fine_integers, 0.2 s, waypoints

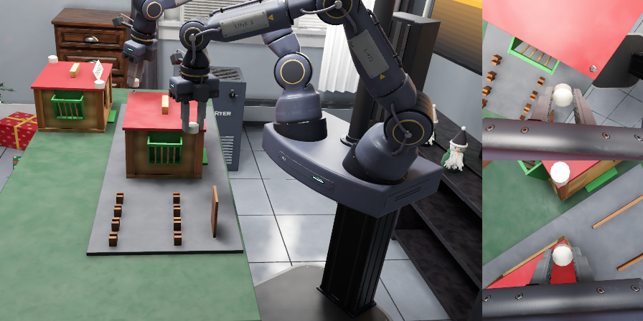R 446 -464 201, 11 -18 -98, -84 -55 0, 28. L 455 -129 187, 0 1 -100, -99 10 0, 29. Base. Camera 1052 793 660, -57 -69 -45, -80 60 8
44629,-46438,20063,26619,-14425,2821,2832,45468,-12940,18748,-21023,23246,30,2904,0,0,0

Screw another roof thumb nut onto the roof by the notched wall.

44630,-46414,20076,26615,-14423,2833,23,42039,-15148,19474,-24487,19565,70,125,-1,1,-1
